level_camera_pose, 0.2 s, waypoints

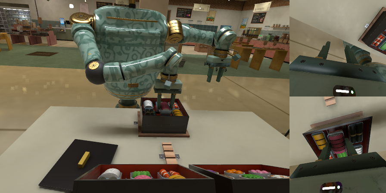R 112 325 610, 1 100 0, -100 1 -6, 45. L 377 238 774, 0 100 1, -96 0 -26, 48. Base. Camera 447, 3 42 91, 100 -7 0
R528581403501600500400501494045 L594559444500600501404500474048 B500500500

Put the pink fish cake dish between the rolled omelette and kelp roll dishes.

R528582402501600500400501494042
